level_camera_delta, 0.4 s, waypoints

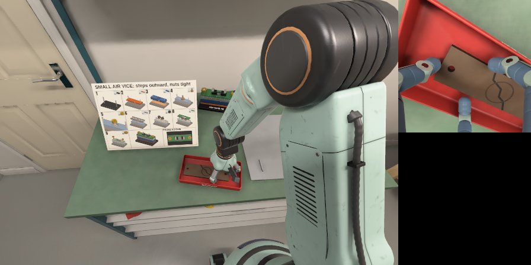R 90 675 320, 1 100 -1, -99 1 14, 66, tips 0 -42 147, 36 20 146, -35 21 146. Base. Head -5 52. Camera 700, 0 79 62, 100 0 0

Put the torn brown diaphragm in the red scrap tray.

R500486499500500500504t500499500i502501500m498501500 B500500500
